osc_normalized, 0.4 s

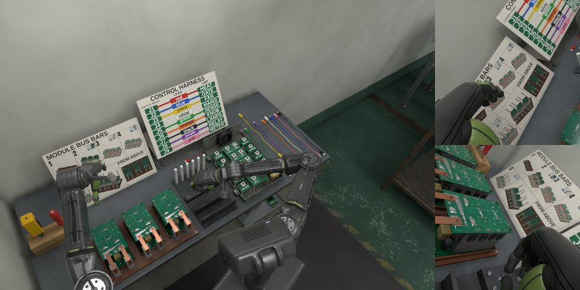R 445 -247 127, 16 9 -98, 85 49 18, 0, tips 17 35 106, 19 54 108, 7 44 67, -10 41 60, -22 40 54. L 618 74 381, -1 0 -100, -70 71 0, 96, tips 15 22 118, 21 -115 119, 4 -115 120, -13 -116 116, -28 -113 96. Base. Camera -29 294 1339, 37 -51 -78, -77 -64 5

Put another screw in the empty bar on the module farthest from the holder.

[0.060, 0.555, 0.035, 0.000, 0.000, 0.000, 0.99, 0.002, 0.008, -0.005, 0.007, -0.011, -0.004, 0.000, -0.002, -0.009, 0.001, 0.006, -0.009, -0.001, 0.002, -0.009, 0.002, -0.001, -0.001, 0.000, 0.000, 0.000, -1.00, 0.000, 0.000, 0.000, 0.000, 0.000, 0.000, 0.000, 0.000, 0.000, 0.000, 0.000, 0.000, 0.000, 0.000, 0.000, 0.000, 0.000, 0.000]
